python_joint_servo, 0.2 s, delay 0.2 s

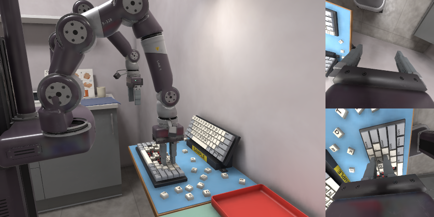R joints 11 20 31 115 0 15 -93, 357 -244 42, 0 0 -100, -99 13 0, 22. L joints -2 6 20 113 0 42 2, 382 178 177, 0 0 -100, 0 100 0, 94. Torso joints 692. Base. Camera 67 -816 369, 42 88 -22, 90 -44 -2
right.servo_j([0.186, 0.346, 0.533, 2.000, 0.006, 0.264, -1.631])
right.gripper.move(0.022)
left.servo_j([-0.034, 0.097, 0.353, 1.966, -0.001, 0.726, 0.034])
left.gripper.move(0.094)
torso.move(0.692)
base.move(0.000, 0.000, 0.000)

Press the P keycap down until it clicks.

right.servo_j([0.186, 0.333, 0.525, 2.006, 0.007, 0.280, -1.632])
right.gripper.move(0.008)
